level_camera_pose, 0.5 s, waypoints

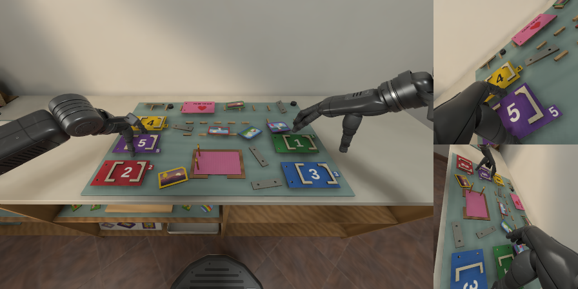R 267 273 265, 0 100 -1, -77 0 64, 96, tips 15 -12 123, 21 106 124, 4 106 125, -13 107 122, -28 104 102. L -288 391 359, 0 100 0, 0 0 -100, 96, tips 15 10 124, 24 -102 126, 6 -104 125, -10 -40 66, -21 -39 60. Base. Head 0 36. Camera 420, 0 75 66, 100 0 0
R567568316500600499423500564096t500500500i500500500m500500500r500500500l500500500 L428598340500600500500500400096t500500500i500500500m500500500r500500500l500500500 B500500500 E500500

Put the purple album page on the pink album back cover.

L428599340500600500500500400091t500495501i500503500m500505500r500500499
